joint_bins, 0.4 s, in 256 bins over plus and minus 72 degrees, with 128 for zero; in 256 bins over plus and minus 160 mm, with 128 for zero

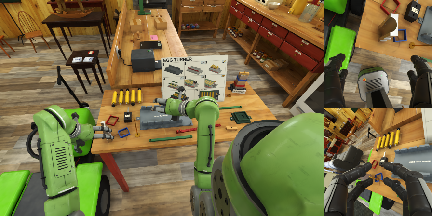R joints 32 -2 12 128 80 -110 139, 532 -269 226, 81 33 -49, -6 -77 -63, 22, tips 18 -19 146, 18 19 146, -18 19 146, -18 -19 146. L joints -13 3 52 68 139 138 -133, 562 37 136, 19 -25 -95, -16 -96 22, 126, tips 18 74 147, 18 -74 147, -18 -74 147, -18 74 147. Torso joints 740. Base. Camera 102 -42 736, 59 -34 -73, -50 -86 0

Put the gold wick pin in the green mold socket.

98 140 141 112 126 79 133 44 128 128 128 128 128 128 128 128 128 128 128 128 128 128 128 128 128 128 128 255 128 128 128 128 128 128 128 128 128 128 128 128 128 128 128 128
